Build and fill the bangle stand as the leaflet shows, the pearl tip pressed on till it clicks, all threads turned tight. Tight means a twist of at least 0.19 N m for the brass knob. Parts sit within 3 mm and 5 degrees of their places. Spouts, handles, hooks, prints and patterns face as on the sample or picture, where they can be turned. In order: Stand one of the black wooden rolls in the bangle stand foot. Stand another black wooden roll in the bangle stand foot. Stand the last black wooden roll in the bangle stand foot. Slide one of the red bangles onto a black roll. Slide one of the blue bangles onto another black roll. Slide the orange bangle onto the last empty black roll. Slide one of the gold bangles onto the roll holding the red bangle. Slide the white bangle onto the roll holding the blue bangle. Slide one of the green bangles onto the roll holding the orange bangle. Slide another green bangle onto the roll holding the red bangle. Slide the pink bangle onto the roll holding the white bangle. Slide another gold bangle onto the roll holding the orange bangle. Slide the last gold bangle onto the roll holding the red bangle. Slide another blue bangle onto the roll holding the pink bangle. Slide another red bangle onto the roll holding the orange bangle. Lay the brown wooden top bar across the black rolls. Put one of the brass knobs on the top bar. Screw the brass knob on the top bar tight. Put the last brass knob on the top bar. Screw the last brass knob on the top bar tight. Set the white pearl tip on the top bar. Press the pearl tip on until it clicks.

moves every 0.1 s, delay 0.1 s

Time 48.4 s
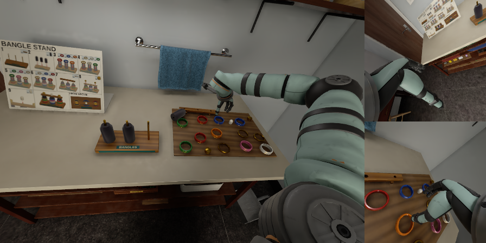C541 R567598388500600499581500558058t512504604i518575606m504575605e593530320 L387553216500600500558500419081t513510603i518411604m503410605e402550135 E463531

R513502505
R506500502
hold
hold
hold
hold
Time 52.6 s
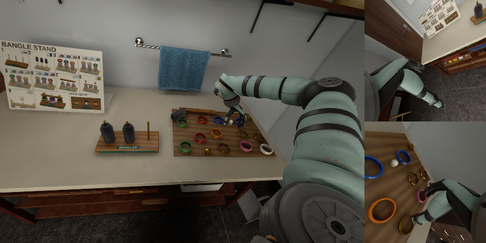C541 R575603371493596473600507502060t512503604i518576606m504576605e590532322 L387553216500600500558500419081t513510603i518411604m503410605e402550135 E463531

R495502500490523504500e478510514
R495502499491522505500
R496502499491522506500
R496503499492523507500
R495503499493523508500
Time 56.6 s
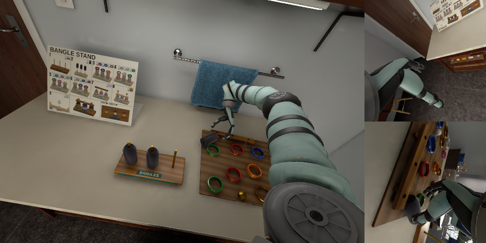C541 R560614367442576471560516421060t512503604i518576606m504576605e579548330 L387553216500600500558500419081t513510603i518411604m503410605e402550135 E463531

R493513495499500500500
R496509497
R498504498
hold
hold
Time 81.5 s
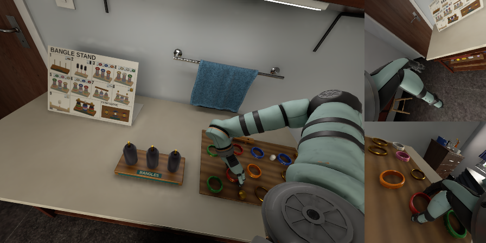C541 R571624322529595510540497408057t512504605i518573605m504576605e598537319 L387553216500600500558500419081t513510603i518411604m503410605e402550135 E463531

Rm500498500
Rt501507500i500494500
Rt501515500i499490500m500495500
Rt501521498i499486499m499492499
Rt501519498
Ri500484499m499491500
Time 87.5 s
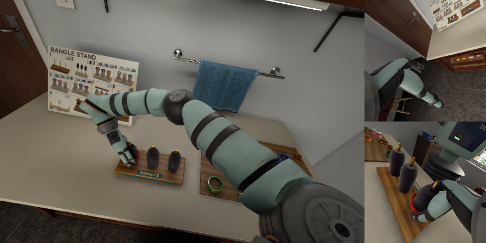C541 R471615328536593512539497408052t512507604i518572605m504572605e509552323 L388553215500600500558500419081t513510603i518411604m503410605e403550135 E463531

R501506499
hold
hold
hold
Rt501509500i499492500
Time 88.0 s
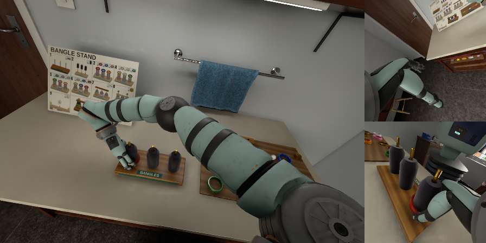C541 R471619328540591515539498408052t512507604i518572605m504572605e505555321 L388553216500600500558500419081t513510603i518411604m503410605e403550135 E463531

Rt500503500i500497500m500499500
Rt500499500i500501500m500501500
R502497500t500499500i500501500m500502500
R502488500t500499500i500502500m500503500
R501477499t500498500i500502500m500503500
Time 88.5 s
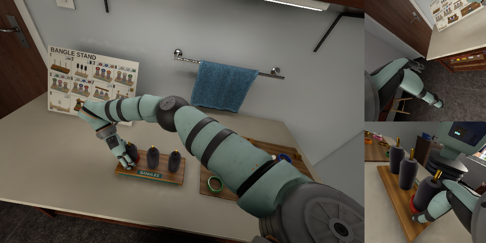C541 R471618329540591515539498408056t512505604i518573605m504574605e505555321 L388553216500600500558500419081t513510603i518411604m503410605e403550135 E463531

R501466499t500494500i500506500m500506500
R503458500t501494500i500506500
R510455504499497500500
R518457510499493500500
R529467518499489500500
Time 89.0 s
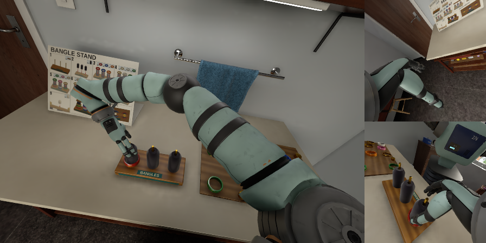C541 R473598330539591516542498409068t512499604i518580605m504580605e509541323 L388553216500600500558500419081t513510603i518411604m503410605e403550135 E463531

R539477525499485500500
R543483528499482501500
R543487529499481501500
R542491528499481500500
R542495527500481500500
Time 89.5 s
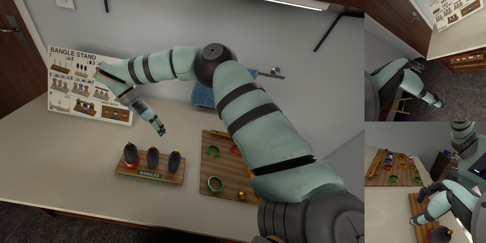C541 R493587345530592525568497427068t513499604i518580605m504580605e524525328 L388553216500600500558500419081t513510603i518411604m503410605e403550135 E463531

R541498527500481501500e533491506
R540500527499481501500e532494505
R541502528499481500500e532495503
R541504527499482500500
R541505528499482500500
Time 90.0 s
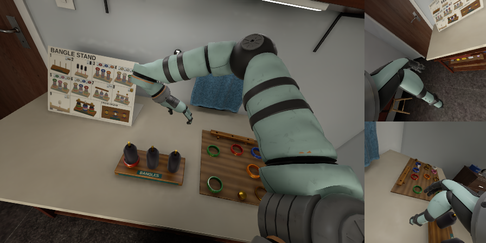C541 R515588360519593532589498455068t513499604i518580605m504580605e543519330 L388553215500600500558500419081t513510603i518411604m503410605e402550135 E463531

R542505529499481500500
R542506529499482500500
R541507528499483500500
R536507524500486500500
R530506520500489500500
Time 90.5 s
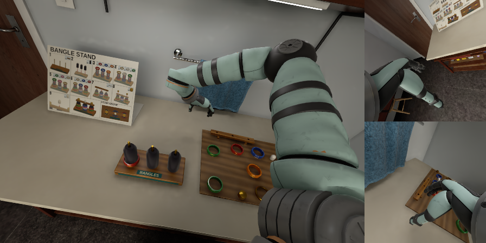C541 R536592375507594534599497487068t513499604i518580605m504580605e563518329 L388553215500600500558500419081t513510603i518411604m503410605e402550135 E463531

R521506515500493500500
R514505509500496500500
R507502504
R502499501501500500500
hold
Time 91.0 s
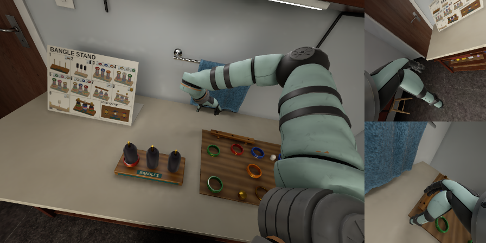C541 R544594381504594534600497497068t513499604i518580605m504580605e571520328 L387553216500600500558500419081t513510603i518411604m503410605e402550135 E463531

R501499499
R501499499 B499501499
B494506493
B484515481
B473525469
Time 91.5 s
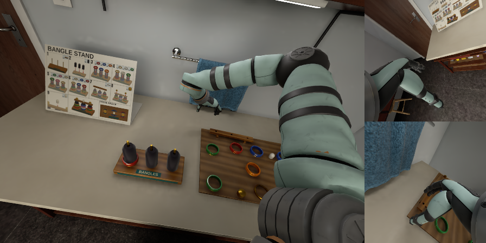C541 R545595380504594534600497496068t513499604i518580605m504580605e570520327 L388552215500600500558500419081t513510603i518411604m503410605e403549133 E463531

B465533461
B461537456
B461538455
B465534459
B472526467
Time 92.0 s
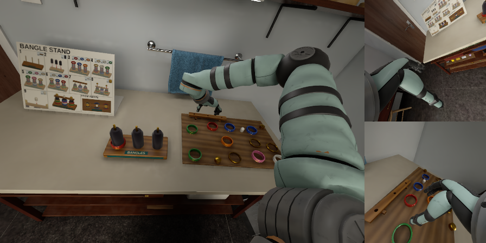C541 R544594382504594535600497496068t513499604i518580605m504580605e569521333 L387553216500600500558500419081t513510603i518411604m503410605e403550137 E463531

B482517479
hold
hold
hold
hold
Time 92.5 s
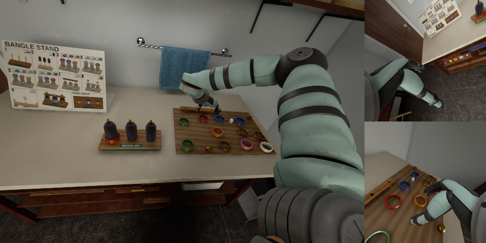C541 R544595382504594534600497496068t513499604i518580605m504580605e571521328 L387553216500600500558500419081t513510603i518411604m503410605e402549135 E463531

hold
hold
hold
hold
hold
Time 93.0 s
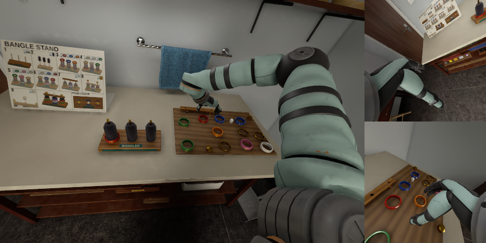C541 R544594381504594534600497496068t513499604i518580605m504580605e571521328 L387553216500600500558500419081t513510603i518411604m503410605e402550135 E463531

hold
R508503504500497500500
R516509509500494501500
R523514514499491501500
R528517518499488500500
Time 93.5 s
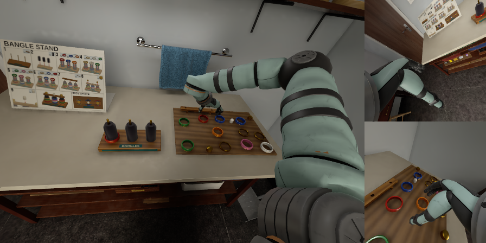C541 R549598384501594534600498503068t513499604i518580605m504580605e574522328 L388553215500600500558500419081t513510603i518411604m503410605e402550135 E463531

R532520521499485500500
R534522523499483500500
R535522523500483500500e521517495
R534521522500484500500
R529518519500487500500
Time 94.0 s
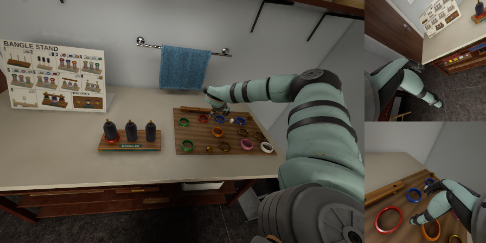C541 R566610396492595531595498531068t513499604i518580605m504580605e584529325 L387553215500600500558500419081t513510603i518411604m503410605e402550135 E463531

R524515515500490500500
R517510511500494500500
R511506507500497500500
R506502503
hold
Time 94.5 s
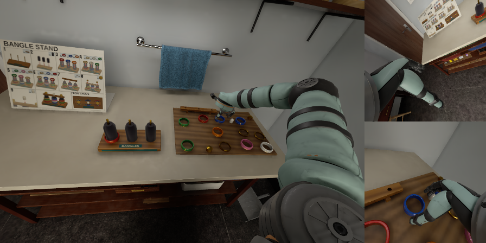C541 R576617403488595528590498544068t513499604i518580605m504580605e587534325 L387553216500600500558500419081t513510603i518411604m503410605e402550135 E463531

R500498499501500500500
hold
hold
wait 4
R499498499
hold
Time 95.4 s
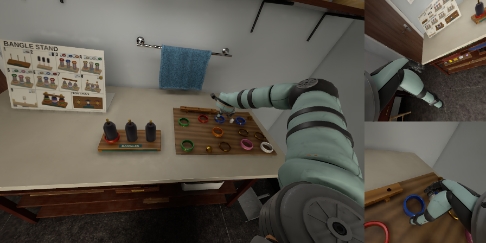C541 R576617403488595529590498544068t513499604i518580605m504580605e587534325 L387553216500600500558500419081t513510603i518411604m503410605e402550135 E463531

hold
hold
R500506503
R499513506
R499514506
R499511504
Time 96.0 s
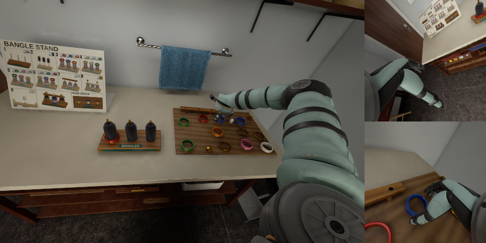C541 R575620405488595529590498544068t513499604i518580605m504580605e585537327 L387553216500600500558500419081t513510603i518411604m503410605e402550135 E463531

R499506501
R500500499500500500500
R500499499
hold
Rt500504500i500496500m500497500
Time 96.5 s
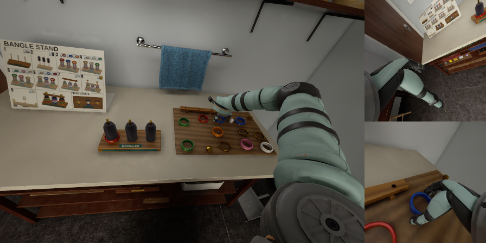C541 R575624406489595529590498544068t513499604i518580605m504580605e583539328 L387553216500600500558500419081t513510603i518411604m503410605e402550135 E463531

Rt500506500i500494500m500494500
Ri500494500
Rt500506500i500494500
Rt500505500m500495500
Ri500497500m500495500
Rt500500501i500499500m500495500
Rm499495500
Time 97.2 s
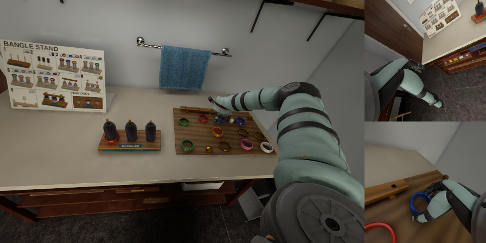C541 R575624406489595529590498544056t513506604i518573605m504575605e583539328 L387553216500600500558500419081t513510603i518411604m503410605e402550135 E463531

Rt500506500i500496500m499499500
Rt501514499i500491500m500498500
Rt501521497i499486499m500496500
Rt501520497i499485499m500494500
Ri499483499m500493500
hold
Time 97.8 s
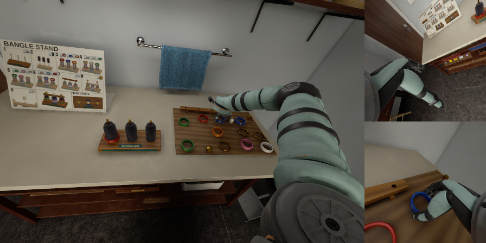C541 R575624406489595529590498544052t512509605i518573605m504574605e583539328 L387553216500600500558500419081t513510603i518411604m503410605e402550135 E463531

Rt502517498i499485499
Rt502516498i499486499m500495500
Rt502515499i499487499
R500498499t502513499i500488499m500496500
R500492499
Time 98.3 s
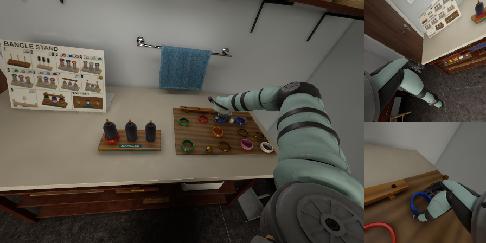C541 R575624406489595529590497544052t512508604i518573605m504573605e583539328 L387553216500600500558500419081t513510603i518411604m503410605e402550135 E463531

R499484499t502515499i500487499
R491479495500501500500t502516498i499487499
R481477490500502500500
R470477485500504500500t501517498
R462479481500505500500
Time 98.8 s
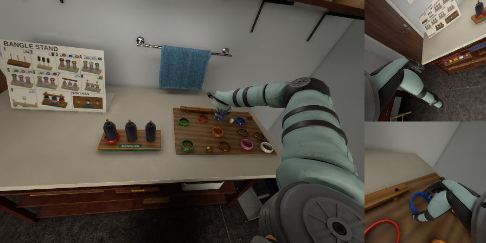C541 R570616404489595529591498542052t513508604i518572605m504572605e584534326 L387553215500600500558500419081t513510603i518411604m503410605e402550135 E463531

R458480479500506500500t501516498e481486505
R456481479500506500500t501515499i499488500e478487506
R455481479500506500500
R455482478499506500500t501514499
R455482478499506500500t501517499i500486499
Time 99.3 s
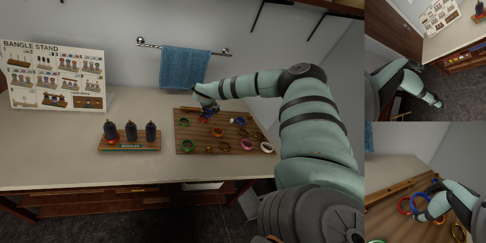C541 R548605394492595531595498532052t513508604i518572606m504572605e576528328 L388553215500600500558500419081t513510603i518411604m503410605e402550135 E463531

R455482478500507500500t502520497i500485498m500496499
R455482478500507500500i500484498m500495499
R456483479499507500500t502521497
R456483479499507500500t501520498i499485499m500496500
R456482478500507500500t501517498i499487499m500497500
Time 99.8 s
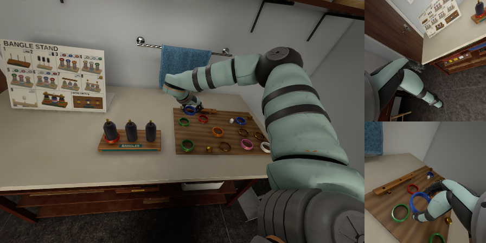C541 R523596382496595531598497520051t513508604i518572605m504572605e559522331 L388553215500600500558500419081t513510603i518411604m503410605e402550135 E463531

R456483478500506500500t501515499i499489499m500498500
R456483479500506500500t502514499i499490499
R456484479500507501500
R456485478500506501500t502515499i499488499
R456488478500506500500t501516499
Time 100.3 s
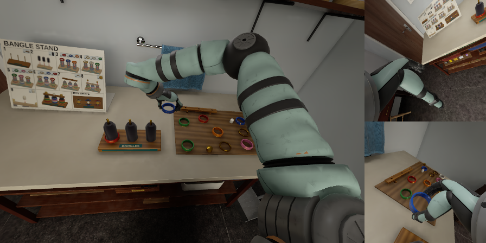C541 R498587371500595531600498507052t513507605i518572605m504572605e537519329 L388553215500600500558500419081t513510603i518411604m503410605e403550135 E463531

R456490478500506500500
R457496479500505501500t501516498
R460503481500504501500t501518498i500486499m500496500
R468508484500504500500t501519498i500485499
R476511488500503500500
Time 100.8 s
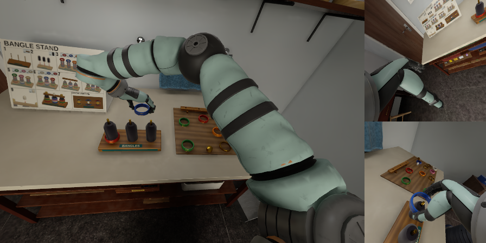C541 R473585359503595531600498497052t513508605i517572605m503572605e513522321 L388553215500600500558500419081t513510603i518411604m503410605e403550135 E463531

R485512492i499486499
R492509495500501501500t501518498
R498505497
R501501499
hold
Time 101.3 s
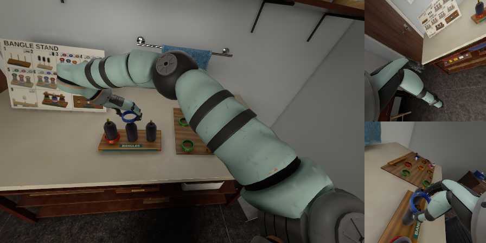C541 R465591355505595530600497493052t512508605i517572605m503572605e504528317 L388553215500600500558500419081t513510603i518411604m503410605e403550135 E463531

hold
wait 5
R503498500
hold
hold
hold
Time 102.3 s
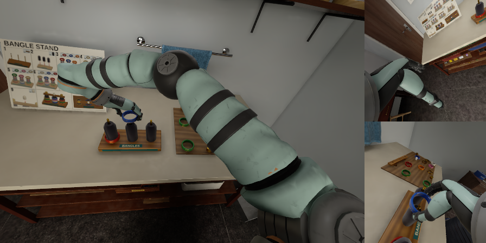C541 R465590355504595531600498493052t512508605i517572605m503572605e504528317 L388553215500600500558500419081t513510603i518411604m503410605e403550135 E463531

R501508499
R501518499t500517498i500487499
R501526500
R502531500
R502533499t501517498
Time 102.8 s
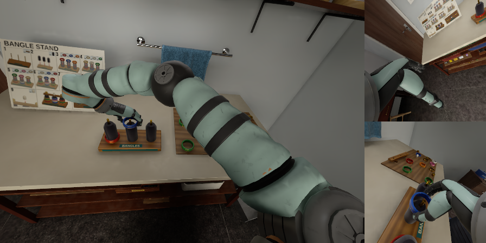C541 R465600355505595530600498493052t511508605i518572605m503572605e503533318 L388553215500600500558500419081t513510603i518411604m503410605e403550135 E463531

R502532498502499500500
R502528498505499500500t502516498
R501523498507500500500
R501517498508500500500
R502512498506500500500
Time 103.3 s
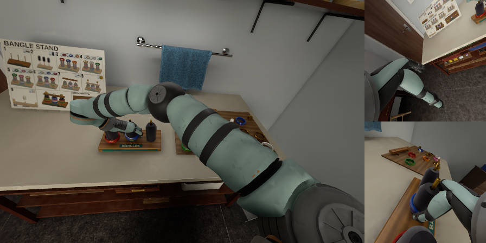C541 R465616355505592538600497493052t511508604i518572605m503572605e501545318 L388553215500600500558500419081t513510603i518411604m503410605e403550135 E463531

R502506499503500500500
Rt502515499i499488499m501497499
Rt502514499
Ri499489499m501498499
Rt501511500i499492500m500498500
